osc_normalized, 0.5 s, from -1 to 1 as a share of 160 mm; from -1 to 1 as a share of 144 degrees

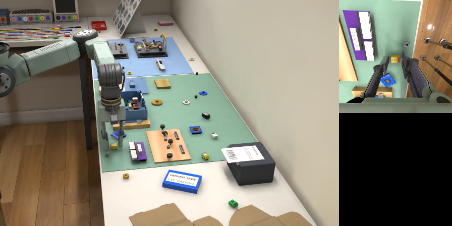R 606 -193 813, 0 1 -100, -100 -3 0, 33. Base. Camera 542 -1400 1578, 18 86 -48, 98 -19 2

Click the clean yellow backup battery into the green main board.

[-0.002, 0.002, 0.001, 0.000, 0.000, 0.000, 0.84, 0.000, 0.000, 0.000]
